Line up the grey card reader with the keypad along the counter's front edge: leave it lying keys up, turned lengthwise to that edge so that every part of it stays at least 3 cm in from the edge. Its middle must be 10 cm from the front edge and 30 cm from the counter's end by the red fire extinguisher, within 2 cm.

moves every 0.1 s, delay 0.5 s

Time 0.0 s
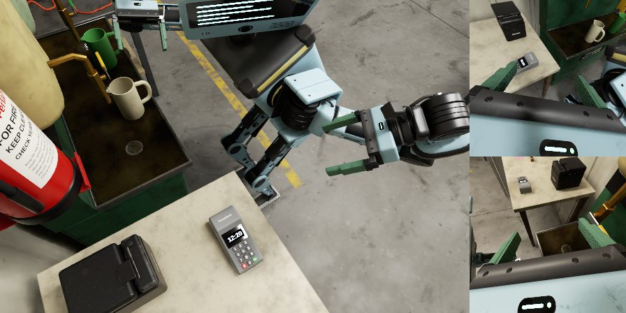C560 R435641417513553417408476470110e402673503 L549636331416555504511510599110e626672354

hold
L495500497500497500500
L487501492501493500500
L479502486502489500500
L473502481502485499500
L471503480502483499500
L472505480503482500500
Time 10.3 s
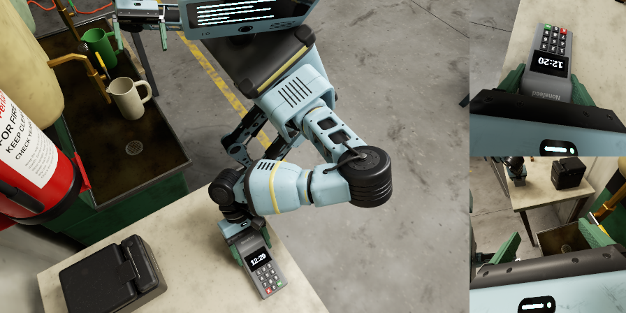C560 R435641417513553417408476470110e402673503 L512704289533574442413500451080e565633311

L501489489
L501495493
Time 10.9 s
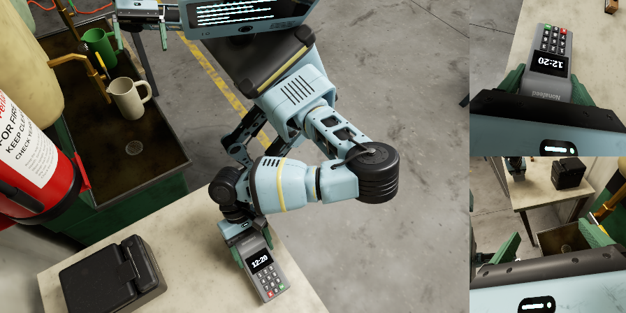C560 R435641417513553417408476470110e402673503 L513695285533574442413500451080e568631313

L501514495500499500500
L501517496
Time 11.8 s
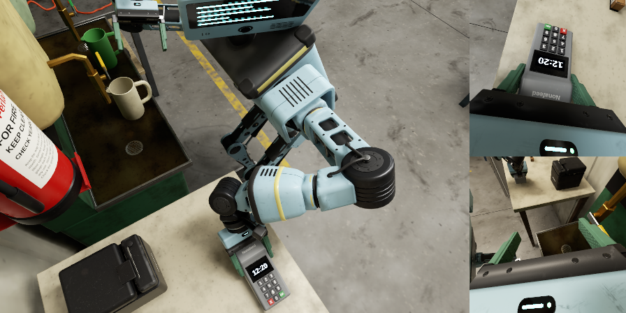C560 R435641417513554417408476470110e402673503 L513703283534574442414500450080e567634311

L500501500500500500519
hold
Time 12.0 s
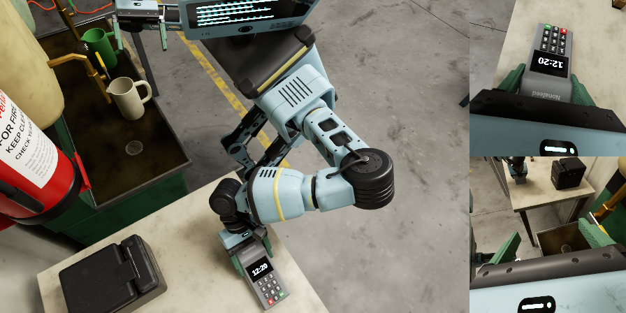C560 R435641417513553417408476470110e402673503 L513704283534574442413500450080e566634311

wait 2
L500499500499500500511
L499492502
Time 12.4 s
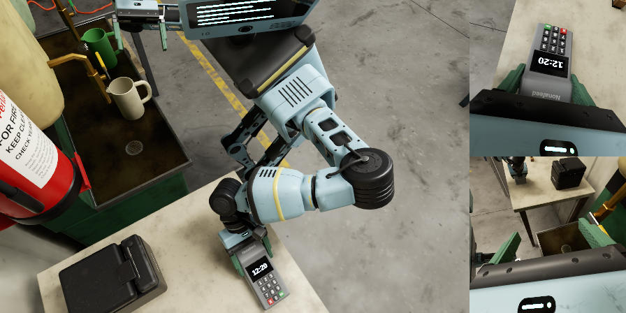C560 R435641417513553417408476470110e402673503 L513704283534574442413500450080e566634311

L497483504
L495472508
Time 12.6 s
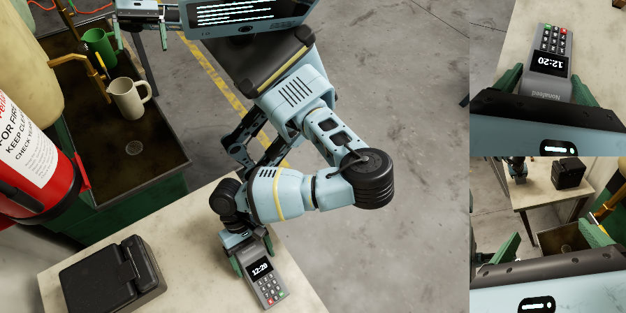C560 R435641417513554417408476470110e402673503 L513704283534575442413500450099e566634311

L493464511
L491463513
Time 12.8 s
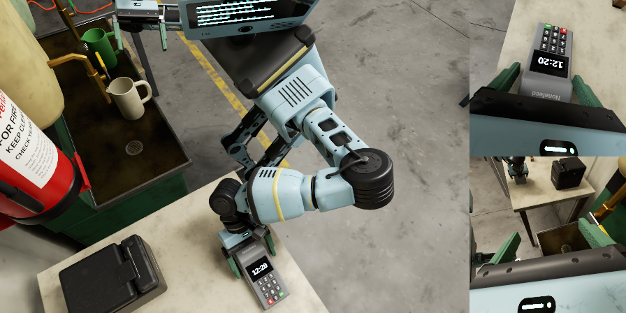C560 R435641417513554417408476470110e402673503 L513704283534574442413500450106e566634311

L491465514e495477513
L492471513e493474516
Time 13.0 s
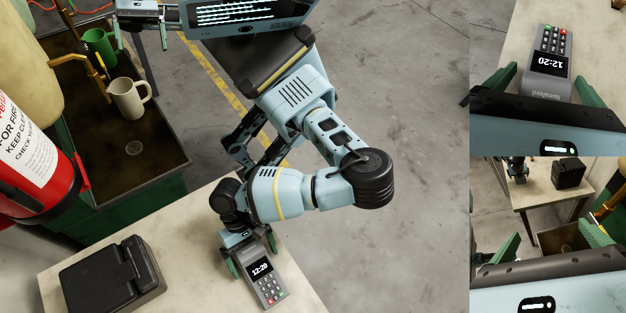C560 R435641417513554417408476470110e402673503 L513702283534574442413500450110e566633312

L493479511e494479513
L496489506e497490506
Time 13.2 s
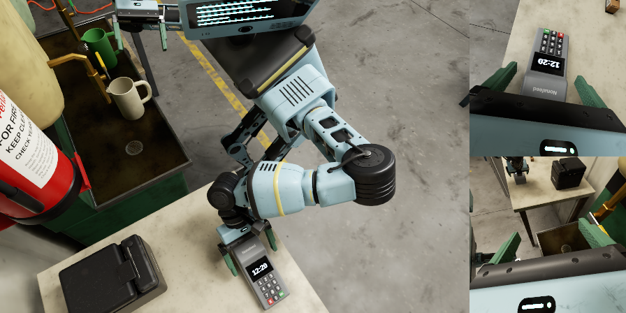C560 R435641417513554417408476470110e402673503 L511695285534574442413500450110e566629314

Le500498501
hold
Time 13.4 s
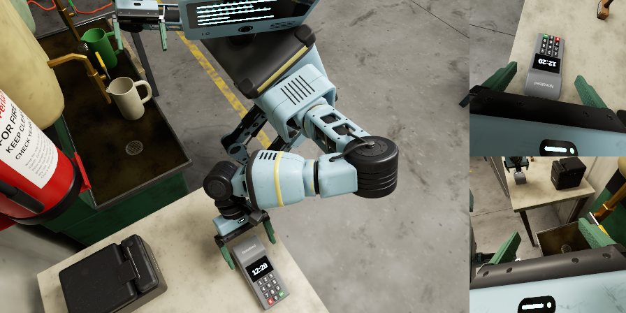C560 R435641417513553417408476470110e402673503 L510687289533574442413500450110e565624317

hold
hold
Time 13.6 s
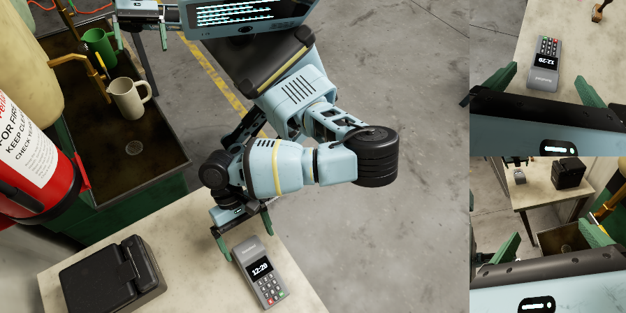C560 R435641417513553417408476470110e402673503 L508681292534574442413500450110e564619320

hold
hold
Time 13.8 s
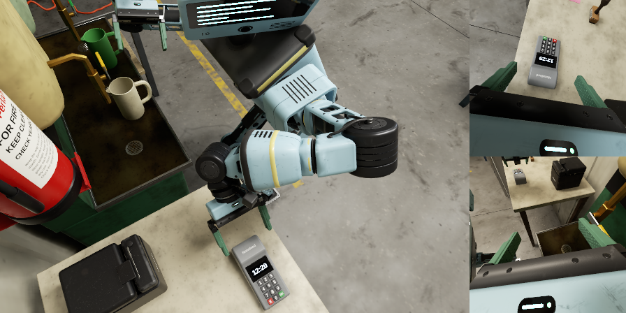C560 R435641417513553417408476470110e402673503 L507679293534574442413500450110e564619320

hold
hold
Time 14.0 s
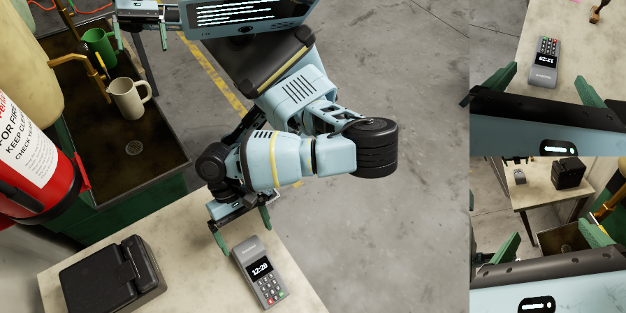C560 R435641417513554417408476470110e402673503 L507679292534574442413500450110e564619320

hold
hold
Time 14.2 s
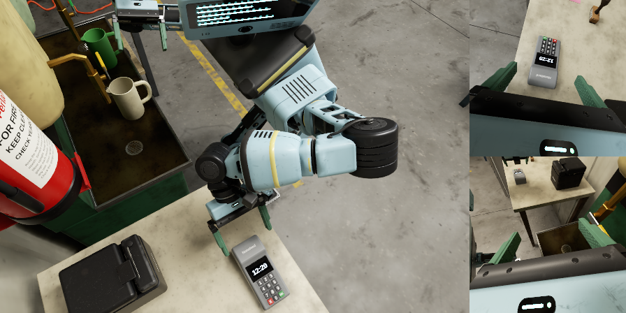C560 R435641417513553417408476470110e402673503 L507679292534574442413500450110e564619320

hold
hold
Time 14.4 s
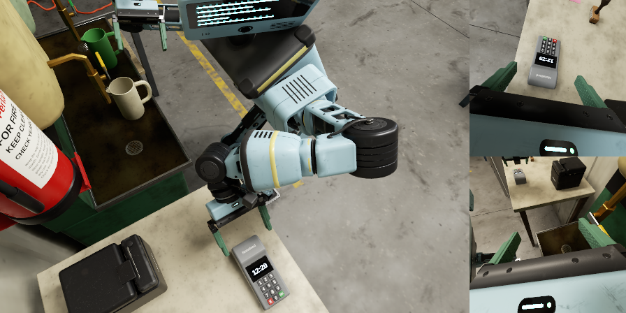C560 R435641417513554417408476470110e402673503 L507679292534574442413500450110e564619320

hold
hold
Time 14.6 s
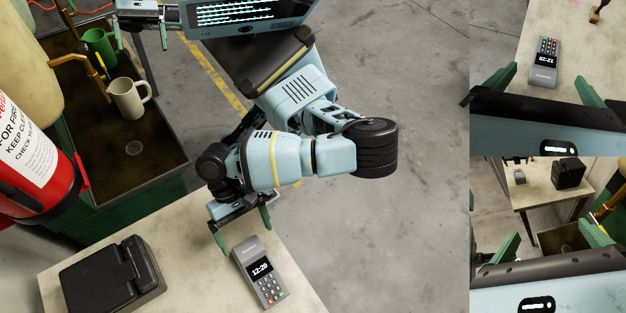C560 R435641417513553417408476470110e402673503 L507679292534574442413500450110e564619320

done
